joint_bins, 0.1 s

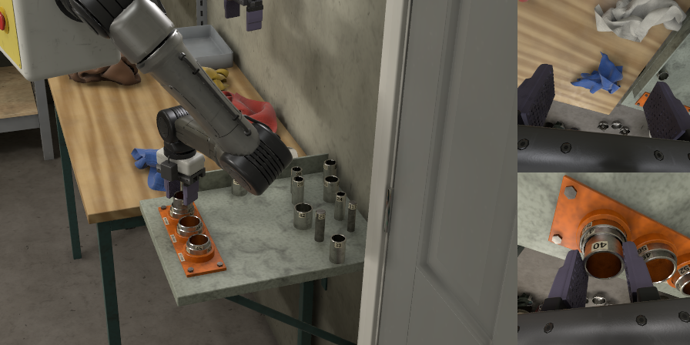R joints 35 25 -97 110 32 -82 69, 244 -43 72, 0 0 -100, 39 -92 0, 39. L joints 61 40 -63 92 68 -98 46, 563 239 329, 0 0 -100, 0 -100 0, 94. Torso joints 566. Camera -450 -1513 1057, 45 74 -50, 86 -51 1

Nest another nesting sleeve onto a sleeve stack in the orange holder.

127 128 128 125 127 130 127 75 128 128 128 128 128 128 128 255 128
